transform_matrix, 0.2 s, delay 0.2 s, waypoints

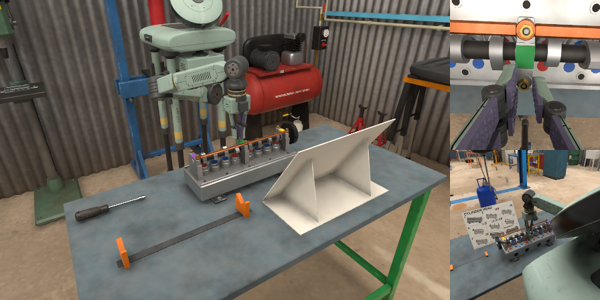R 688 -121 179, 0 0 -100, 3 -100 0, 15. Base. Camera 1553 -669 652, -77 44 -47, 51 86 -3
matrix: 0.999 0.032 0.003 0.688 0.032 -0.999 -0.001 -0.121 0.003 0.001 -1.000 0.179; gripper: 0.015
base: 0.000 0.000 0.000

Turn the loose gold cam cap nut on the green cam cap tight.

matrix: 1.000 0.031 0.003 0.688 0.031 -1.000 -0.001 -0.121 0.003 0.001 -1.000 0.179; gripper: 0.007
base: -0.001 0.001 0.000
